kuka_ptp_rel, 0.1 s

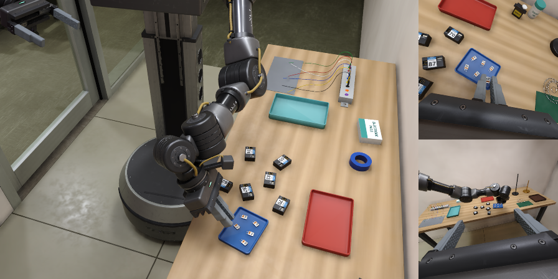R joints 41 44 -18 138 -62 2 -98, 428 -104 364, 24 93 -28, 97 -21 10, 110. L joints 47 14 -29 60 -30 -102 -50, 663 361 67, 9 58 -81, 100 -3 9, 10. Torso joints 786. Camera 1172 437 803, -71 -16 -69, -22 98 -1

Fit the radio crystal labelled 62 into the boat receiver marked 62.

L: PTP_REL {A1 -2.67, A2 0.92, A3 1.84, A4 5.32, A5 -1.26, A6 1.45, A7 -0.57}
L: GRIP(7.4)
